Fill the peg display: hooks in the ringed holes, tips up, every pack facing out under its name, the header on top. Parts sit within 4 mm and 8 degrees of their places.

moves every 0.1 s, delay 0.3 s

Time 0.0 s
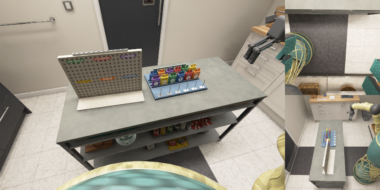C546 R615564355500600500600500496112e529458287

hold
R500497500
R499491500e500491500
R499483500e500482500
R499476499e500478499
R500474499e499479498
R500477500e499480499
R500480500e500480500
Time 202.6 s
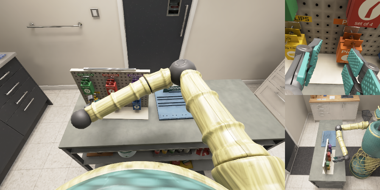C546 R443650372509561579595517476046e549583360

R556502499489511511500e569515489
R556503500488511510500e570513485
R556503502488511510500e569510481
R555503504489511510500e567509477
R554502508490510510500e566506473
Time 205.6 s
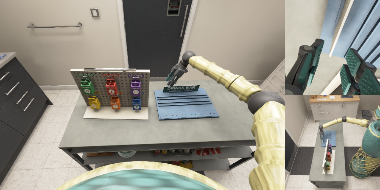C546 R554664440458591498505500400040e628603332

R499514499
R499504500
hold
R499500499500501499482
hold
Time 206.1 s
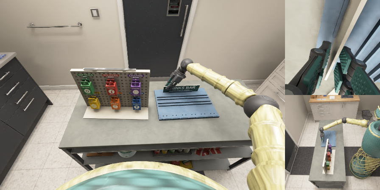C546 R554676439458591498505500400018e626608331

R500499500
hold
hold
hold
R499485499
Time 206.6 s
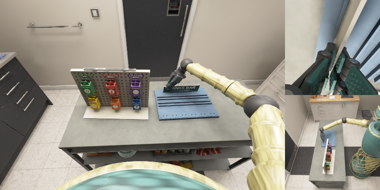C546 R554676439458591498505500400003e627608331

R496469499
R486460497e503486502
R474459494e499487504
R464465491e495488507
R459469491500501500500e492488509
R456472489e489491510
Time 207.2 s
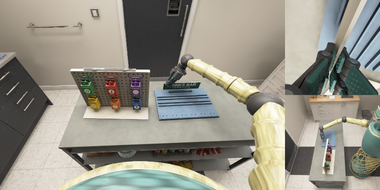C546 R549663439458591499504501400003e628602332

R456471490
R456472489500501499500
R455472489
R455471490
R457471490
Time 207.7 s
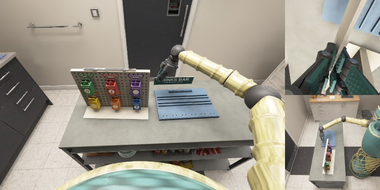C546 R527646433459591500503501400003e622596338

R457471490500501500500e479491513
R456472490
R456472490500501500500
R456471490
R456472490500501499500
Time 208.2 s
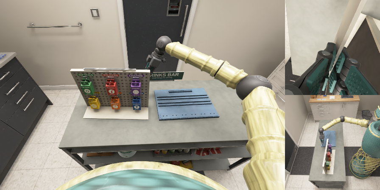C546 R503631428460591500501501400003e611589345

R456471490
R456471490e468486513
R457471490500501500500
R457472491
R457471490500501500500
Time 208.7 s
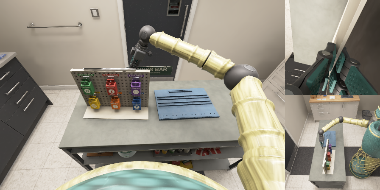C546 R479615423460592500500500400003e596580353

R456471489
R456471489500501499500
R457472488e463482506
R457471487500501500500e465484504
R458471485e465482503
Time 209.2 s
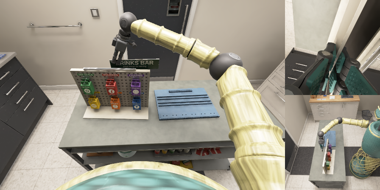C546 R455599418461592501498500400003e577569358

R461472482501501500500e467482502
R469482481
R479491482
R490503488
R496509495499500500500
